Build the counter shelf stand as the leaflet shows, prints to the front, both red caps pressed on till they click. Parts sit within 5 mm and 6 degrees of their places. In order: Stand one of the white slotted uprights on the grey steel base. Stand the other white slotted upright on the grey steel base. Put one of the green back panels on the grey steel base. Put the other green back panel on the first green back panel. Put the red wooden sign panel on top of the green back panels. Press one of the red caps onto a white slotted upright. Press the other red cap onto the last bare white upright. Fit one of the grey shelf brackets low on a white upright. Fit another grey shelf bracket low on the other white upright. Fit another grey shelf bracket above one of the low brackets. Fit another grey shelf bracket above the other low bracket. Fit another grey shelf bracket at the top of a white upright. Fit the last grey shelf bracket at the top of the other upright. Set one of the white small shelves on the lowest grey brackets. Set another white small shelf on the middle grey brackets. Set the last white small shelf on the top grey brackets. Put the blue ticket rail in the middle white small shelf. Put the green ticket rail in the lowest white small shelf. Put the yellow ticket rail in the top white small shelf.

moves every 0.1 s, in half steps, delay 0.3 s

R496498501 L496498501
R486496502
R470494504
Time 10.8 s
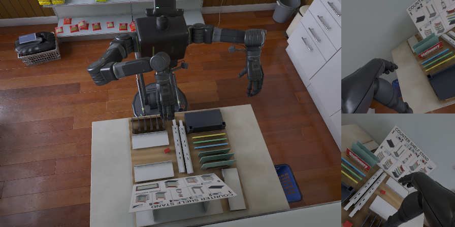C561 R505714381500600500524500403096t515488623i521606624m504606625r487607622l472604602e426697415 L597708411499600500475500597096t515512623i521394624m504394625r487393622l472396602e624705490

R447492505 L497496503
R429490507
R414488507
R402486509
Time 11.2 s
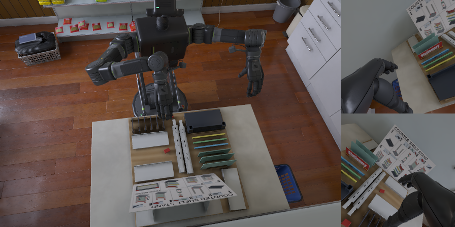C561 R502714382500600500524500403096t515488623i521606624m504606625r487607622l472604602e424697416 L597708411499600500475499597096t515512623i521394624m504394625r487393622l472396602e624705490

R395484507
R391484508 L498498501
R398484509
R406486508
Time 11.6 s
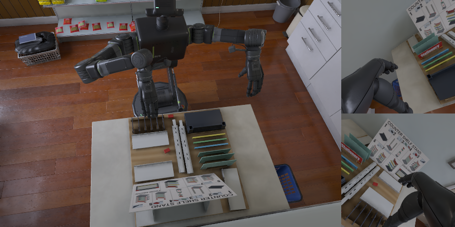C561 R481711383500600500524500403096t515488623i521606624m504606625r487607622l472604602e406700421 L597708411499600500475499597096t515512623i521394624m504394625r487393622l472396602e624705490

R418488508
R430490506
R447492505
R460492505
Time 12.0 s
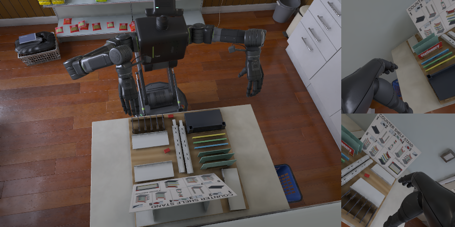C561 R462709384500600500524500403096t515488623i521606624m504606625r487607622l472604602e393703428 L597708411499600500475499597096t515512623i521394624m504394625r487393622l472396602e624705490

R474494504
hold
hold
R501498502
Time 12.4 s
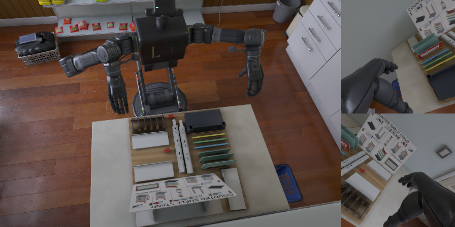C561 R453708385500600500524500403096t515488623i521606624m504606625r487607622l472604602e388705432 L597708411499600500475499597096t515512623i521394624m504394625r487393622l472396602e624705490

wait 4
R499496504
hold
hold
hold
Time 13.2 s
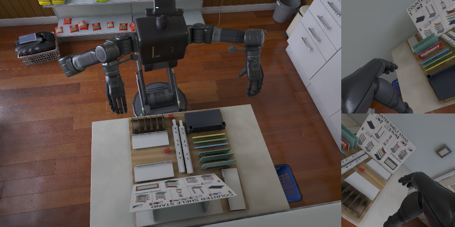C561 R453708385500600500524500403096t515488623i521606624m504606625r487607622l472604602e388705432 L597708411499600500475499597096t515512623i521394624m504394625r487393622l472396602e624705490

L498506501500506500500
L496518499500512500500
L491532499500518500500
L489540497500524500500
L488550496500530500500
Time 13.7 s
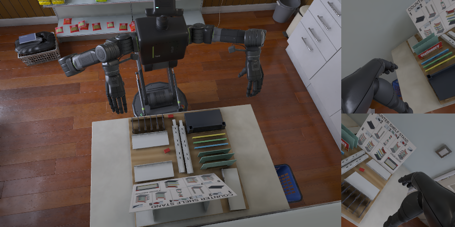C561 R453707385500600500524500403096t515488623i521606624m504606625r487607622l472604602e388705432 L597709411500600501478499597096t515512623i521394624m504394625r487393622l472396602e625706490

L486558496500536500500
L486562496498538501500
L485562494498540501500
L487558494500540500500
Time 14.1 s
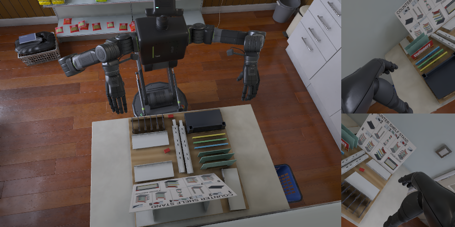C561 R453707385500600500524500403096t515488623i521606624m504606625r487607622l472604602e388705432 L595718410500600501496499600096t515512623i521394624m504394625r487393622l472396602e627712493

L485556494500540500500
L485556494498538501500e504524507
L486556496498538501500e503522503
Re496498501 L486558496500540500500e501524497
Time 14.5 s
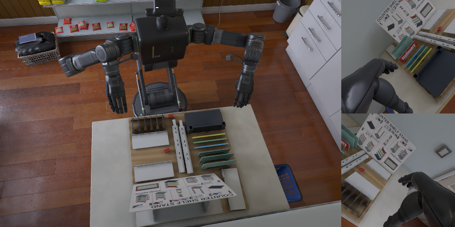C561 R453707385500600500524500403096t515488623i521606624m504606625r487607622l472604602e388705432 L592731408500600501524499597096t515512623i521394624m504394625r487393622l472396602e628718494

L485558494500540500500e497522492
L485558494500538500500
L486560496500536500500
L485554494500532500500
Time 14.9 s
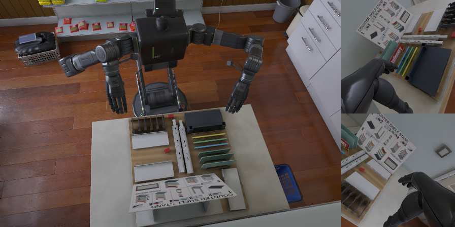C561 R453707385500600500524500403096t515488623i521606624m504606625r487607622l472604602e387705433 L589743407500600500549500587096t515512623i521394624m504394625r487393622l472396602e628723494

L488546496500528500500
L491536497500522500500
L493526498500516500500
L496512499
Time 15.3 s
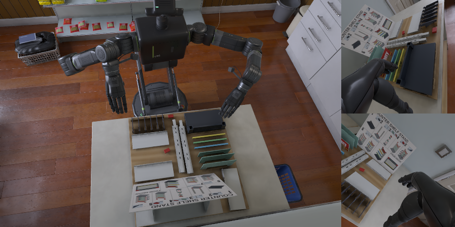C561 R453708385500600500524500403096t515488623i521606624m504606625r487607622l472604602e387704433 L586755406500600500569500573096t515512623i521394624m504394625r487393622l472396602e627727492

R499498503 L497504503500504500500
hold
hold
hold
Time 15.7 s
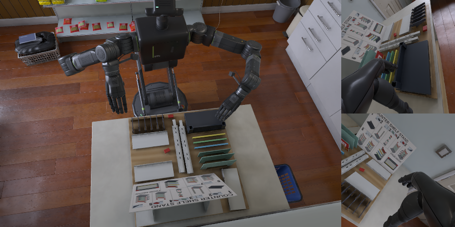C561 R453707385500600500524500403096t515488623i521606624m504606625r487607622l472604602e387704433 L585760405500600500575500566096t515512623i521394624m504394625r487393622l472396602e627729490

L500498500
L500496500
R499488504 L499488503
R497474505497500499500e505490496 L499472504498500501500e496498499
R498458507e508478497 L499458504e489492497
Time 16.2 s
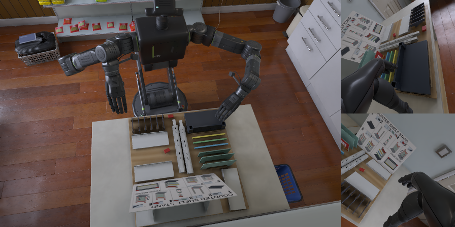C561 R453708385500600500524500403096t515488623i521606624m504606625r487607622l472604602e387704433 L585760405500600500576500565096t515512623i521394624m504394625r487393622l472396602e627729490

R500446506e509462501 L499446503e484482497
R499440504e511452501 L499440503499500498500e483474493
R499444503e509454503 L501444502e485470492
R500450500e508456504 L500450500e485470494
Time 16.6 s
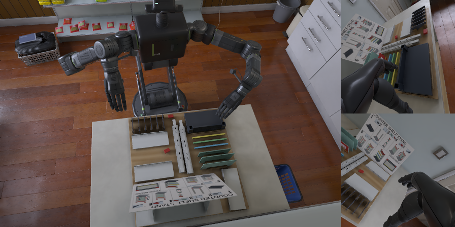C561 R453700386501600499524499403096t515488623i521606624m504606625r487607622l472604602e389700433 L585752405500600499576501565096t515512623i521394624m504394625r487393622l472396602e625727490

R500456500e504458505 L500456500e487468498
R500454500e504456505 L498454501e487466498
R499452503e504454505 L499452503e489464497
R499456503e504458505 L499456503e489468497
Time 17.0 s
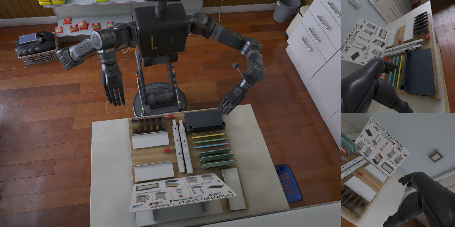C561 R453690386500600499524499403096t515488623i521606624m504606625r487607622l472604602e390691433 L585742405500600499576500565096t515512623i521394624m504394625r487393622l472396602e622721489

R500458500e503460503 L501458502e489470497
R500458500e505458503 L500458500e488470496
R500458500e505460503 L500458500500500500500e487470494
R500462500e503462501 L501462502e488474496
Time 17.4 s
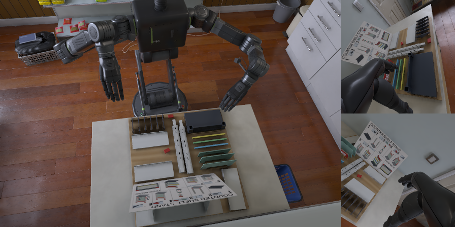C561 R453682386500600499524499403096t515488623i521606624m504606625r487607622l472604602e391684434 L585734405501600499576500565096t515512623i521394624m504394625r487393622l472396602e620716489

R500468500500500500500e501466502 L499470503e487476498
R500482500e501478502 L498482501e488490496
Le492502494
R499500503
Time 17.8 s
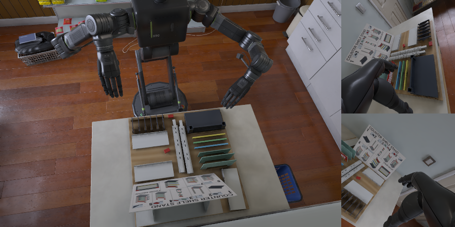C561 R453674385500600499524499403096t515488623i521606624m504606625r487607622l472604602e391676435 L585726405500600499576500565096t515512623i521394624m504394625r487393622l472396602e618710488

R499494504500500500500 L501496502500500500500
R499494504
hold
L499496503
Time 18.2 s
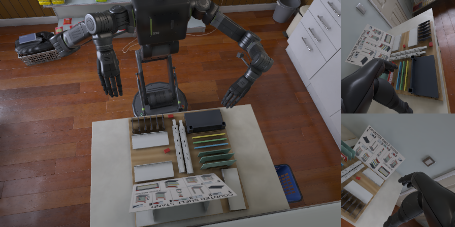C561 R453673385500600500524500403096t515488623i521606624m504606625r487607622l472604602e391674435 L585725405500600500576500565096t515512623i521394624m504394625r487393622l472396602e616709487

B503494498
B508483496
B514470493
L487496494502500499500 B519459490
B523450487
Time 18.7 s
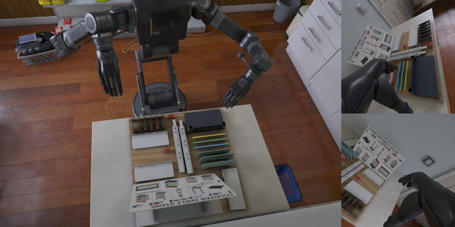C561 R452672385500600500524500403096t515488623i521606624m504606625r487607622l472604602e388673433 L584725404500600499576500565096t515512623i521394624m504394625r487393622l472396602e614709484

B526445486
B527442486
B527442486
B525445487
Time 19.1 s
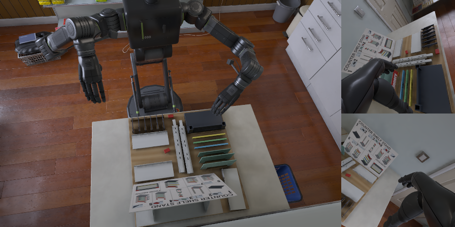C561 R431673373500600500521500402096t515488623i521606624m504606625r487607622l472604602e368674424 L564725388500600500578500562096t515512623i521394624m504394625r487393622l472396602e595709466

B523450488
B519459490
B514469492
B509481495
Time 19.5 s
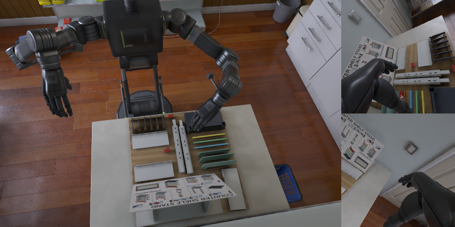C561 R408673360500600500518500402096t515488623i521606624m504606625r487607622l472604602e350673415 L541725371500600500580500560096t515512623i521394624m504394625r487393622l472396602e578709451

hold
hold
hold
hold
